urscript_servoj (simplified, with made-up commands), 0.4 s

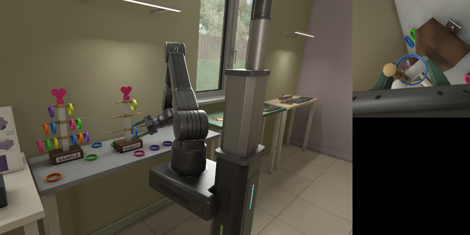R joints 36 56 90 83 66 -23, 551 -115 97, 64 66 -40, -60 9 -79, 60. Torso joints 451. Base. Camera -419 636 522, 63 -73 -27, -75 -66 3
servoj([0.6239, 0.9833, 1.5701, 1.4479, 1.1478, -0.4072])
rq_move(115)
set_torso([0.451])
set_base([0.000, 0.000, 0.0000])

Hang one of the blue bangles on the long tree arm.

servoj([0.6237, 0.9824, 1.5717, 1.4477, 1.1477, -0.4061])
rq_move(78)
set_base([0.000, 0.000, 0.0001])
